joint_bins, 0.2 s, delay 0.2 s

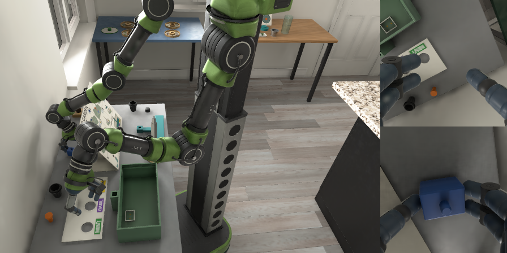R joints 23 25 38 7 -92 13, 501 -387 811, 14 -10 -99, 79 -59 17, 42, tips 0 -31 146, 12 28 147, -12 28 147. L joints -5 11 113 -22 -89 -151, 558 219 1131, 0 0 -100, 87 50 0, 48, tips 0 33 145, 12 -32 147, -12 -32 147. Torso joints 816. Base. Camera 613 828 1916, -44 -63 -64, -85 53 6

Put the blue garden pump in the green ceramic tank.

126 117 157 127 110 129 50 128 128 128 128 126 128 128 126 128 128 128 128 128 128 128 98 128 128 128 128 128 128 128 128 128 128 128 128 128
